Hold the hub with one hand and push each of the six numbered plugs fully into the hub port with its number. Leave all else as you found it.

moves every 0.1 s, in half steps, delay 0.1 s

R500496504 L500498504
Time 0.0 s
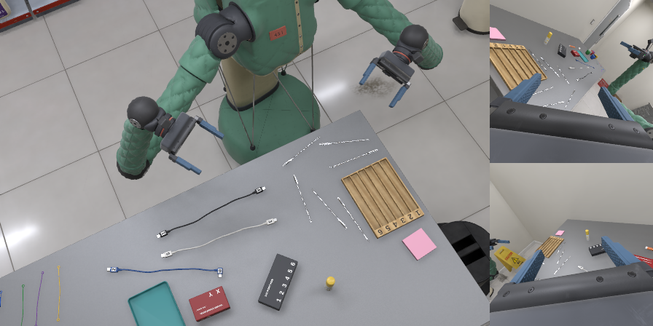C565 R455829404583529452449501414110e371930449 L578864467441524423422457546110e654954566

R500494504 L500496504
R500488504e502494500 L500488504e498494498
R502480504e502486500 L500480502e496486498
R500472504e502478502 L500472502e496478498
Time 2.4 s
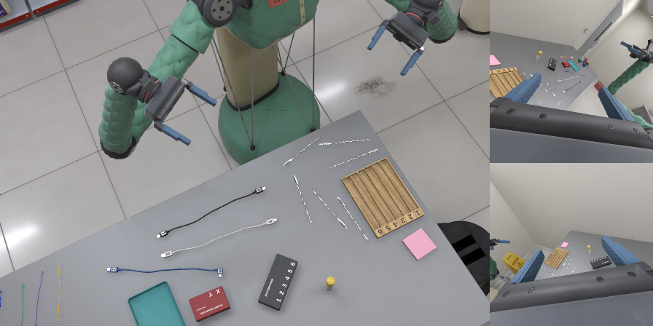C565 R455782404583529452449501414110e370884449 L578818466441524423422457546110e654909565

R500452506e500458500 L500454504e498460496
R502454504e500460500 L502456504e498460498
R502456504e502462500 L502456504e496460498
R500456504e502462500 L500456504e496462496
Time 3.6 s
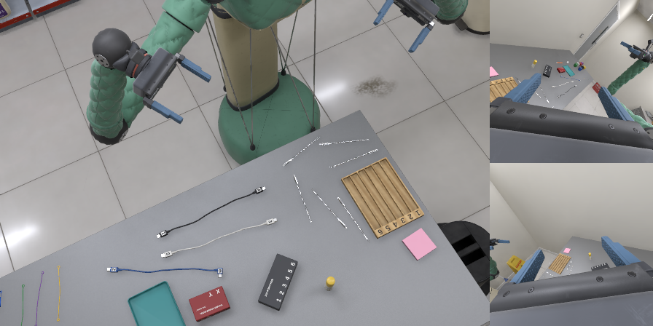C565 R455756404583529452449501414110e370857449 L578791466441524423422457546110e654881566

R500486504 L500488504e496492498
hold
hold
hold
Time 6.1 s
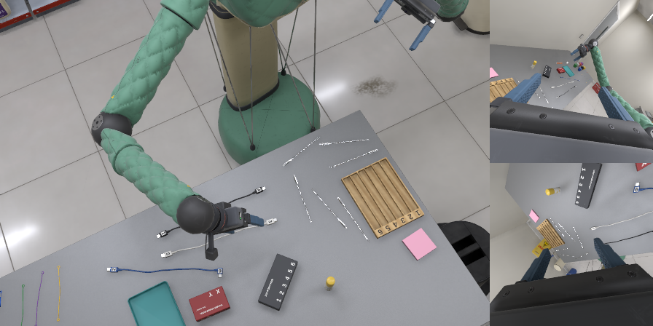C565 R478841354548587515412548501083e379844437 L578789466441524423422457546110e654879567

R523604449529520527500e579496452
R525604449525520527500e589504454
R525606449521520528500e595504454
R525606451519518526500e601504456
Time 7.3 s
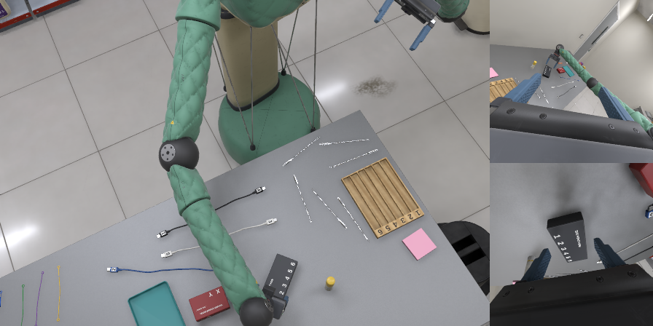C565 R491907324517590541409499540083e427847417 L578789466441524423422457546110e654878566

R502504504
hold
R502498502 L502498504
hold
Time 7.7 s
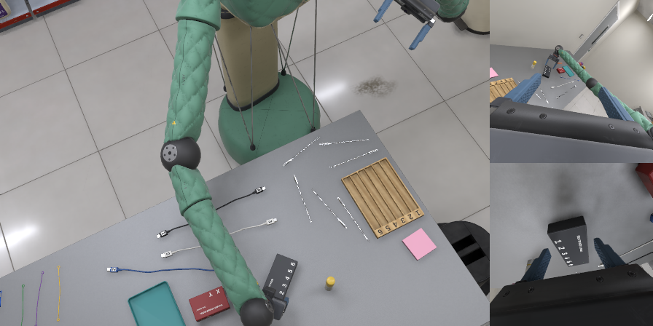C565 R492909324517590540408500540083e428848418 L578789467441524423422457546110e654878566

hold
R500510502
R500528502
R500536502
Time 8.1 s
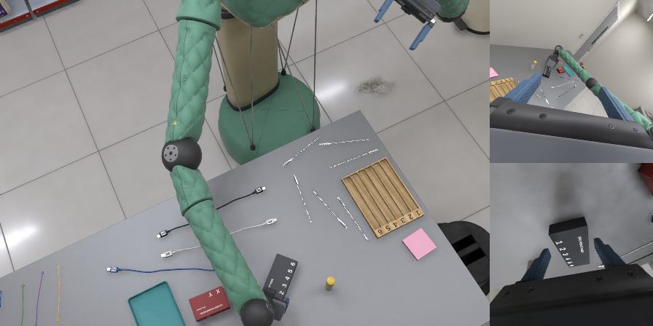C565 R492911323518590540408500540083e429848417 L578789467441524423422457546110e654878566

R500534504
R500522504
R500512504
hold
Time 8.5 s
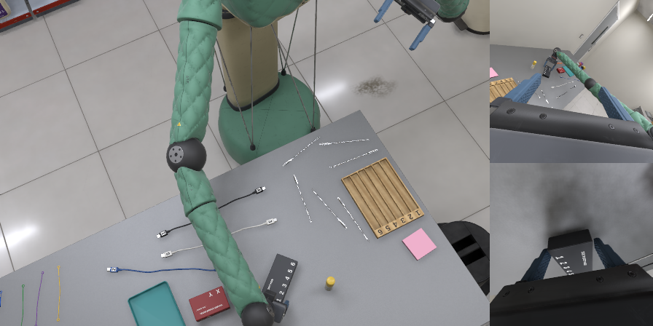C565 R492918323517590540408500540083e432851418 L578789466441524423422457546110e654878566

hold
hold
hold
R502496504498500500460
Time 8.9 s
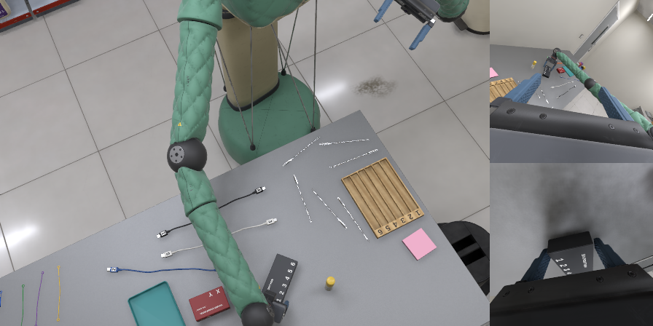C565 R492919323518590540408500540083e432851418 L578789467441524423422457546110e654878566

R502496504498500500460
R500496506500500500460
R500494506500500500460
R500494504500500500490
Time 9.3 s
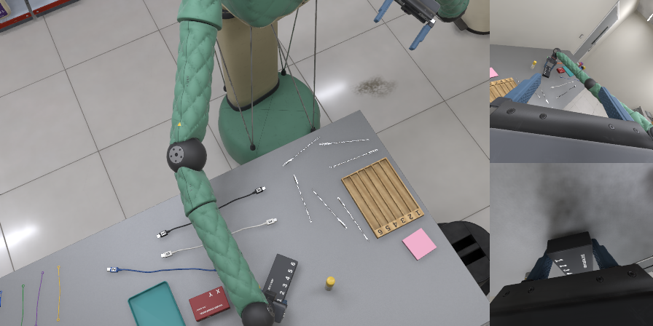C565 R492919323517590540408500540070e432851418 L578789466441524423422457546110e654878566

R500494504500500500490
R500494504500500500490
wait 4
R500474506 L500498502500500500486
R502450510 L498502500504498502500
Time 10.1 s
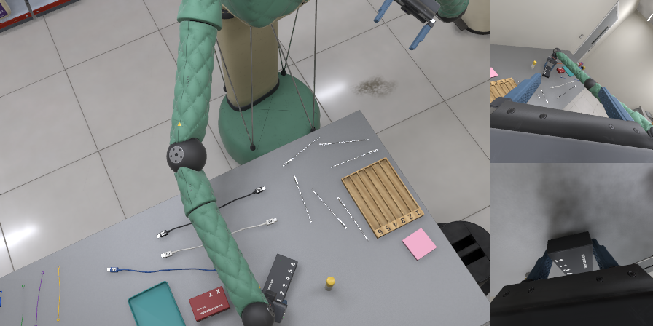C565 R492919323517590540408500540070e432851418 L578789467441524423422457546110e654878566

R508424520500502498500 L490512490516492506500
R517410534498506498500 L480526478530486511500
R521412554496518496500 L467546461546478515500
R524426569494530494500e429518528 L459564447558468519500
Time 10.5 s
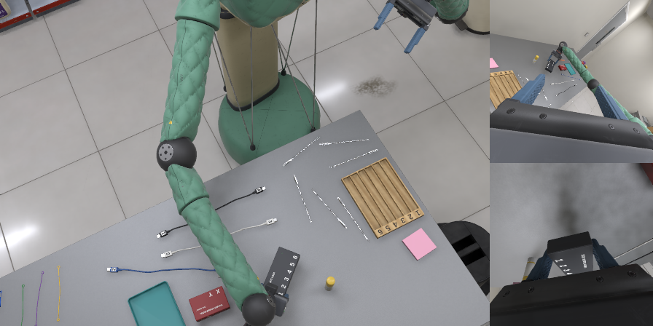C565 R494906327518591538409501542070e423848419 L576793463444531423422448536096e653877562

R524444579490540492500 L453572437564460521500
R526458585488544490500 L453576435562456521500
R526470589488548490500 L454580433558452519500
R528478593486550490500 L452584433554448517500e432500414
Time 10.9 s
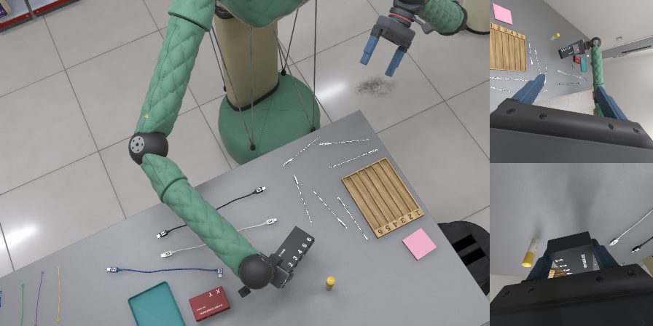C565 R499894342531592523424509565070e401851428 L566808450458557430429431487096e647872545

R530486593486550488500 L452584433550448513500e428502418
R530492591486550488500 L452586433544448511500e454476431
R530498589486550488500 L452590431538448507500e485448442
R530500585488548490500 L456588433532452505500e495436446
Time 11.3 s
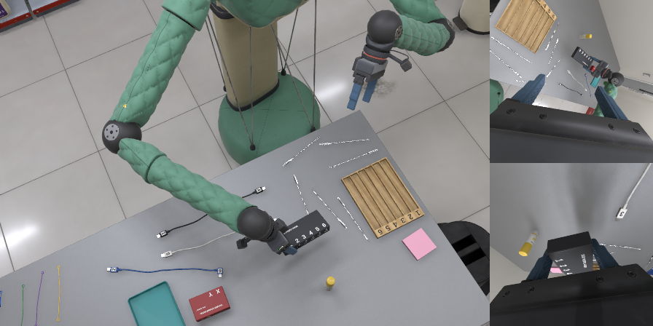C565 R505891361541591498455522586070e381850438 L555827434475578443451439438096e635870529

R530504581488544490500 L458590431528458503500e479452444
R528506573488540492500 L460588433522464501500e451488447
R526506567490536492500 L458590433516470502500e435514453
R525506561490532492500 L456594431512476502500
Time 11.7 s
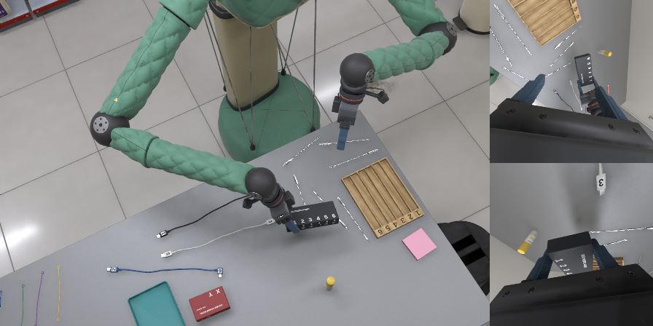C565 R511893378542587475487533594070e373851444 L546847419490589455477454414096e631861518

R523504551492526494500 L460594433506486500500
R519502544494522494500e522560519 L463596435
R513500530496514496500e522562521 L469600439
R506502520496508498500e520548518 L473600441498500500500
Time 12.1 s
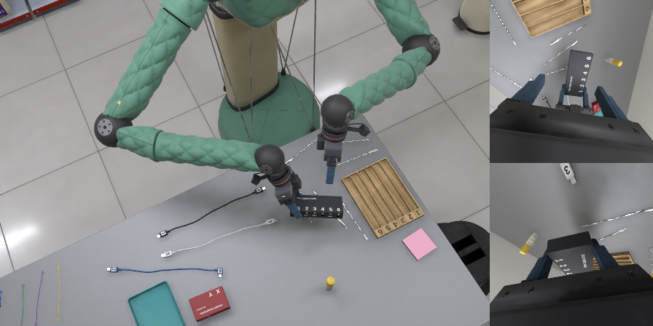C565 R516895388539583461509539592070e375859448 L537868403495592461487460409096e618866512

L481586450
L487570464
L493548476
R502494504 L498528488
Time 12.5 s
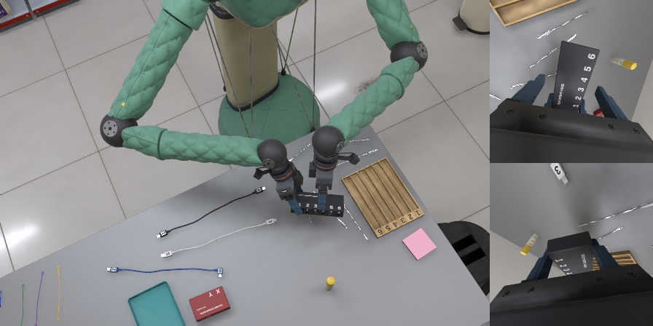C565 R516896390538583458512540591070e376864450 L532888392496592461488460409096e610871510

L500512496
hold
L502498502
R500496504500502498500
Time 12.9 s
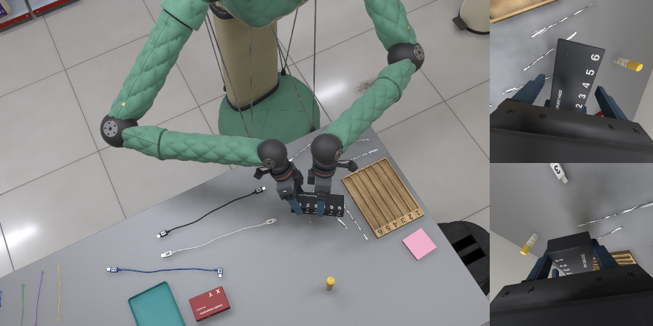C565 R517895390538583458512540591070e376865450 L531893390495592460487460409096e608872510

hold
hold
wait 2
R500494504 L500494504
R502492506 L500492506
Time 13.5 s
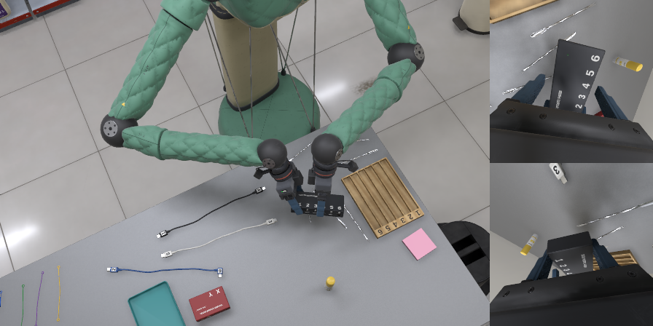C565 R517896390538583458513540591070e376865451 L532893390495591460487460409096e608872510

R502492506
L502496504
hold
hold
L498498502498500502500
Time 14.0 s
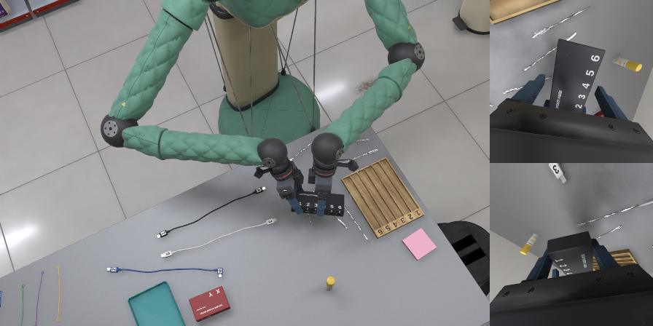C565 R517895391538583458513540591070e376865450 L532892390495591460487460409096e609872510

L496498502498500504500
L496498504
L498496504
hold
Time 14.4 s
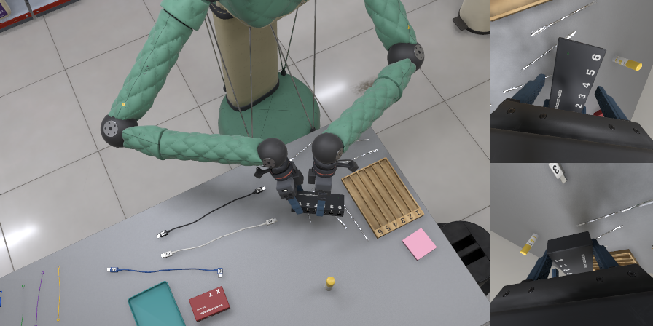C565 R517895391538583458513540591070e376865450 L531893390494591459488459410096e608873511

hold
L500496502498500500460
L500496504498500500460
L502496504500500500460
L502496504500500500460
